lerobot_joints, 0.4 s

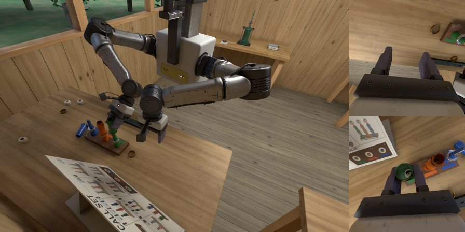R joints 114 3 -120 100 -117 67 -70, 573 46 169, 71 -4 -71, -6 -100 0, 29. L joints 120 43 -121 102 -70 77 -117, 524 242 200, 0 0 -100, 21 -98 0, 60. Torso joints 454. Base. Camera 828 548 692, -61 -43 -67, -62 78 6
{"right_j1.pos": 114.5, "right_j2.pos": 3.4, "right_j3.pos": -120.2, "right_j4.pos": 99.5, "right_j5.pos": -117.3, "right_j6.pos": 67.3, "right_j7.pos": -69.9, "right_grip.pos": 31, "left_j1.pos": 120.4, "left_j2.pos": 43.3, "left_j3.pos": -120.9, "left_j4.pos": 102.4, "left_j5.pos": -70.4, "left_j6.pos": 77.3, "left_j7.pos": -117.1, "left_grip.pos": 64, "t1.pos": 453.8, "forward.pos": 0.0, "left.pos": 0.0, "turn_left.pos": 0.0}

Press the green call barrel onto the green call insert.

{"right_j1.pos": 109.4, "right_j2.pos": 1.9, "right_j3.pos": -123.0, "right_j4.pos": 98.5, "right_j5.pos": -122.8, "right_j6.pos": 66.7, "right_j7.pos": -65.7, "right_grip.pos": 1, "left_j1.pos": 120.4, "left_j2.pos": 43.3, "left_j3.pos": -120.9, "left_j4.pos": 102.4, "left_j5.pos": -70.4, "left_j6.pos": 77.3, "left_j7.pos": -117.0, "left_grip.pos": 64, "t1.pos": 453.7, "forward.pos": 0.1, "left.pos": 0.0, "turn_left.pos": 0.0}
